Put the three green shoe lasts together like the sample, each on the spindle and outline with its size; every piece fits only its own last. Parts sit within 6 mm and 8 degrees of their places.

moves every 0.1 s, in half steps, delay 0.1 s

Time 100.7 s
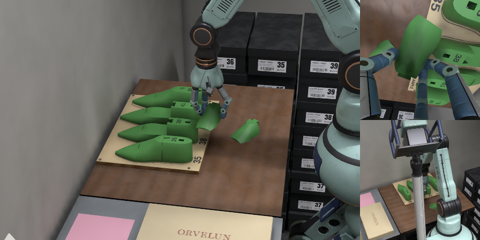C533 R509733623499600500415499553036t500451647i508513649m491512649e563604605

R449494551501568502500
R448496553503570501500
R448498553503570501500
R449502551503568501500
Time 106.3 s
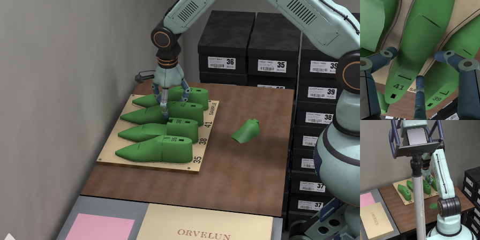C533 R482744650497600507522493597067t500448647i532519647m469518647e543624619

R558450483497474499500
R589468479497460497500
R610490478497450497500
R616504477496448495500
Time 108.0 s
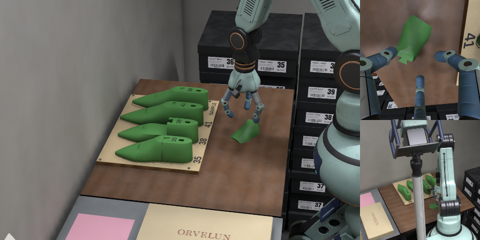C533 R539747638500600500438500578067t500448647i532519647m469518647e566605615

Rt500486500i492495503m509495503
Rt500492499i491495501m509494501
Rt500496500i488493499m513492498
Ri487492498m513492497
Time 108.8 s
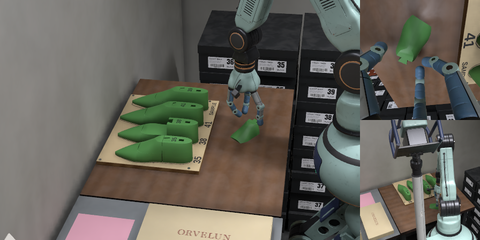C533 R539747638500600500438500578045t500430647i510506647m491505647e566605615

R500518500
R499534498
R497540499499498498500
R500540500
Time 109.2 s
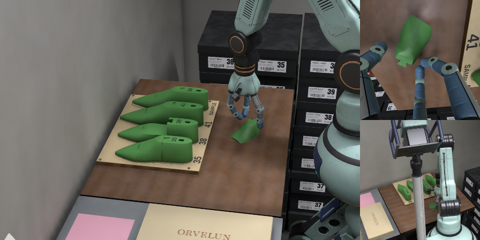C533 R539751638500600500438500579044t500430647i509505647m491505647e563607617

R502532499
R501522497
R501512497
hold
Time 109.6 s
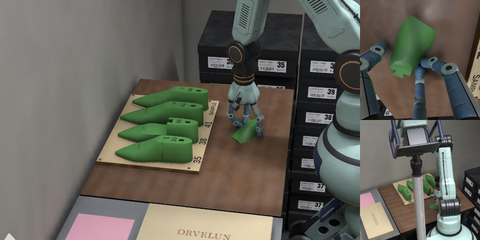C533 R539758637501600499437501578044t500430647i509505647m491505647e557612621

hold
Rt500526500
hold
Rt500521499
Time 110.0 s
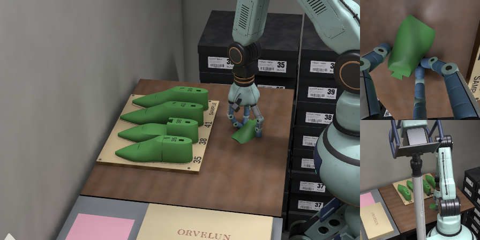C533 R539758637500600500437501578037t500441648i509506647m492505647e557612621

Rt500527495i500496499
Rt500533494i500491499m499494498
Rt500534493i500487498m499490498
Rt500534492i499481496m499484496
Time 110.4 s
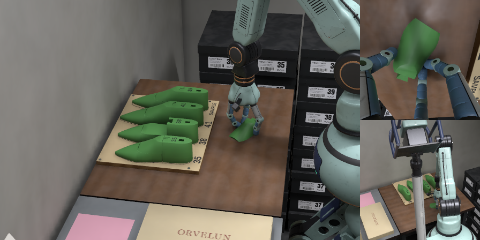C533 R539758637500600500437501578037t500450647i508512648m491511648e557612621

Rt500534491i496479494m501481494
hold
hold
R498478501500502500500
R491450499500506500500
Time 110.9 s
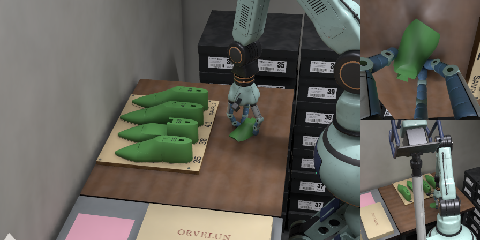C533 R539758637500600500437500578037t500450647i508512648m491511647e557612621

R468426496502514499500
R442418491502524499500
R418426488502534499500
R398440487503542501500
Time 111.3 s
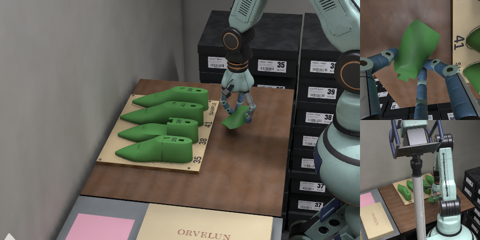C533 R534746636500600501444500583037t500450647i508513648m490511647e566604613

R388458485503548501500
R383470482500550500500
R377482483500552500500
R379492482503552501500
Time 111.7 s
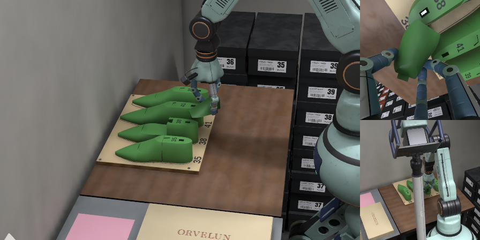C533 R512734633500600502473498596037t500450647i508513648m490511647e561606609

R392504483503546501500
R409512487503538501500
R434518490501528502500
R459522495501518502500
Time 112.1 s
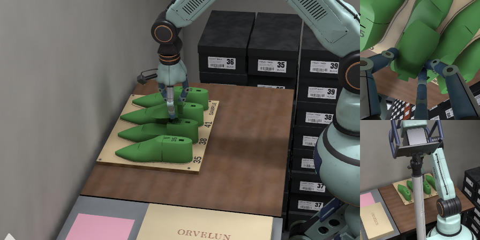C533 R484733629502600504513496599037t500451647i508513648m490511647e548616608

R482516499501508502500
hold
hold
hold
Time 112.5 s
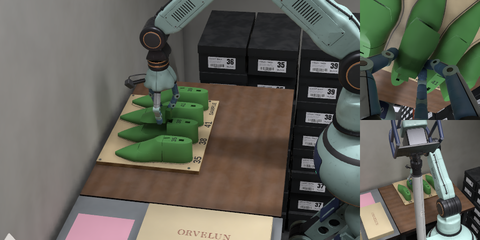C533 R479736628502600504521496598037t500451647i508513648m490511647e543620609

R500502500502498506500
R502504499503496507500
R502504499504498505500
hold
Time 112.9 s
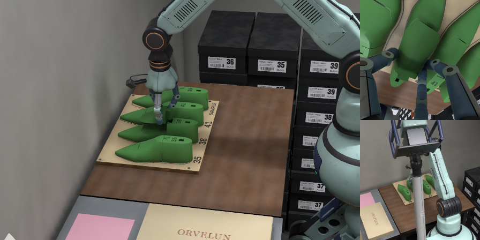C533 R479737628499600505520495598037t500451647i508513648m490511647e544619608

R500504500
R500506500
R500508500
R500508500
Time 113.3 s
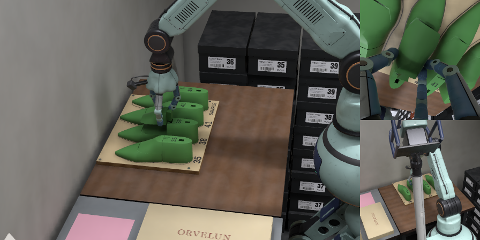C533 R479738628498600506520494598037t500451647i508513648m490511647e544619608

R500508500
R500506500
R500504500
hold
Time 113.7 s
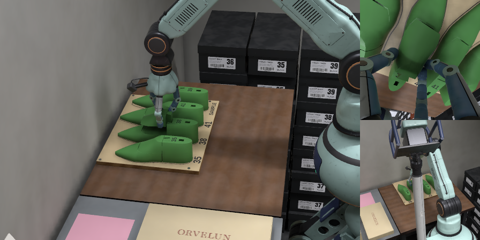C533 R479739628498600506520494598037t500451647i508513648m490511647e543620608

hold
R502508499499500503500
R504516499500500504500
R502522499499500503500
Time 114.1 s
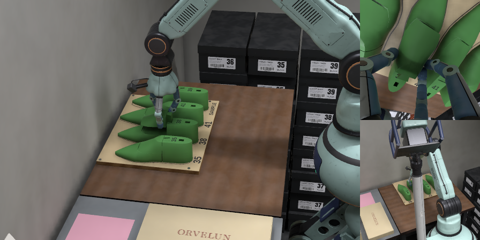C533 R479740628498600506520494598037t500451647i508513648m490511647e543620608

R500524500
R498522501499500498500
R498516501
R497510499499500498500
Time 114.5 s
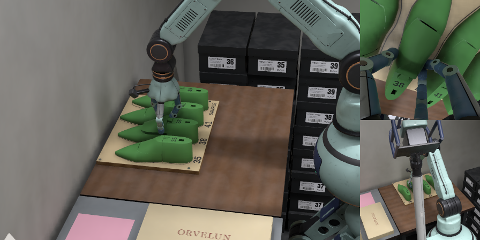C533 R479745628497600505520495598037t500451647i508513648m490511647e541622609

R500506500
R502504499
hold
hold
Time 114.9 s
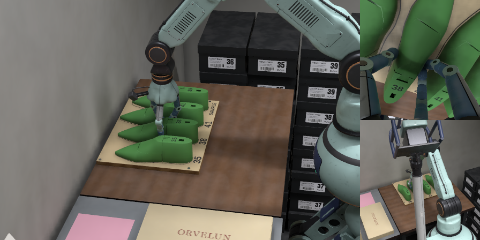C533 R479747628498600505520495598037t500451647i508513648m490511647e540623609

hold
Rt500493500i510506500m491505499
Rt500490500i509505499
Rt500487499m491505498
Rt500493499i510505499m490506499
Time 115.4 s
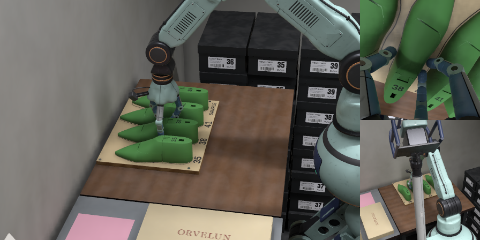C533 R479747628498600505520496598050t500444647i514516647m484515646e540623609

Rt500503500i513504500m487505501
Rt500507500i515503500m490502501
Rt500507501i511501500m494499501
hold
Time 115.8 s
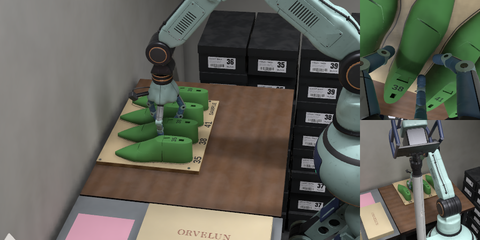C533 R479747628498600505520496598066t500445646i528520647m472519646e540623609

Ri503499499
Rt500501500i502499500
Rm500499500
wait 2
R499484498
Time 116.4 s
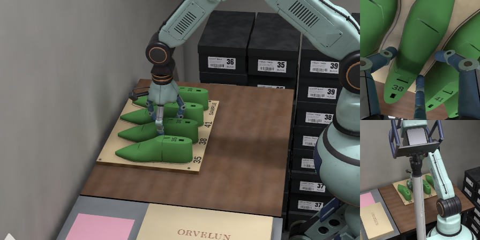C533 R479747628498600505520496598067t500447647i533519647m471517647e540623609

R499460496
R501430497
R504404500
R520398513499504498500
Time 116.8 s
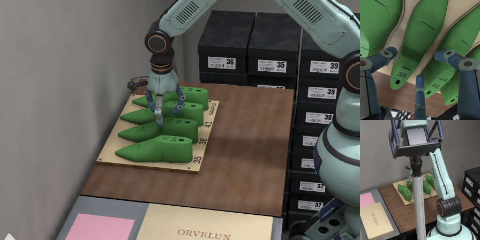C533 R479735628498600505520495598067t500448647i533519647m471517647e544619608

R544404530497510499500
R566422547497514497500
R582440560495518498500
R586464563495520498500
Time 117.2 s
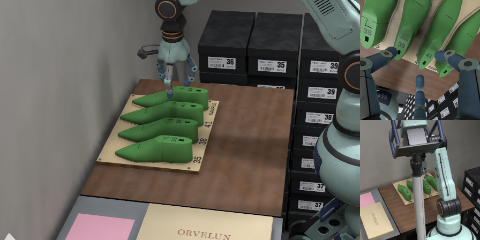C533 R490716635499600503528497596067t500448647i533519647m471517647e558608608

R581482558497518497500
R564496546497514497500
R545506531497510499500
R525508520499506498500
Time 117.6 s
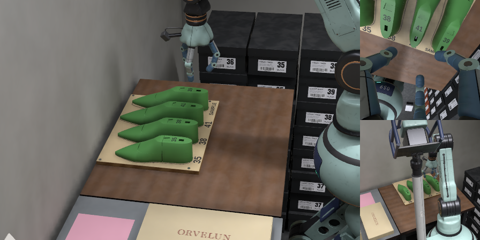C533 R506713646499600500539500592067t500448647i533519647m471517647e568602610

hold
R501502502
hold
hold
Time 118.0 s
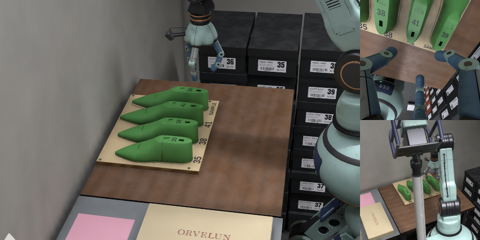C533 R508713648500600500541500591067t500448647i533519647m471517647e569602611

hold
hold
hold
hold
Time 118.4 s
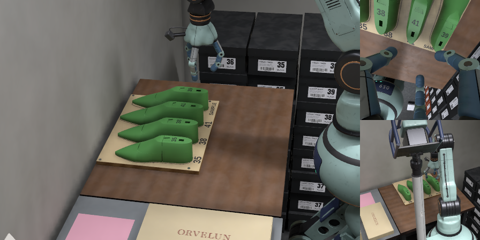C533 R508713648500600500541500591067t500448647i533519647m471517647e569602611

hold
hold
hold
hold
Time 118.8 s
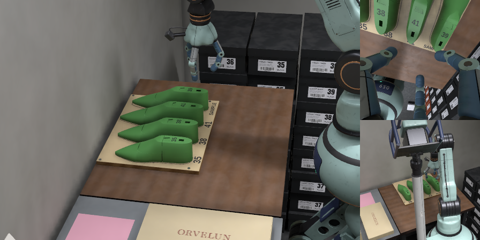C533 R508713648500600500541500591067t500448647i533519647m471517647e569602611

done
